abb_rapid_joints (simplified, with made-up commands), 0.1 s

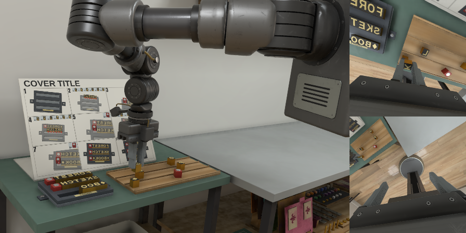R joints 140 3 -89 116 -66 45 -146, 317 8 451, 0 0 -100, 0 -100 0, 110. L joints 86 59 -108 110 -70 -9 -16, 433 408 73, 0 0 -100, 42 -91 0, 20. Torso joints 802. Camera -509 710 430, 90 -39 -21, -37 -92 10
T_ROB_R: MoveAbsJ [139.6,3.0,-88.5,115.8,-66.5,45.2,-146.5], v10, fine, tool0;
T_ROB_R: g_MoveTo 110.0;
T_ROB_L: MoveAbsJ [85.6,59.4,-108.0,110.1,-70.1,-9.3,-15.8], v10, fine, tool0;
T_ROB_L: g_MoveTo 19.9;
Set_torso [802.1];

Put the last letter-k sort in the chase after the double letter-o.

T_ROB_R: MoveAbsJ [139.7,3.0,-88.5,115.7,-66.5,45.3,-146.6], v10, fine, tool0;
T_ROB_L: MoveAbsJ [85.9,66.4,-108.3,108.1,-69.5,-8.3,0.7], v300, fine, tool0;
T_ROB_L: g_MoveTo 0.0;
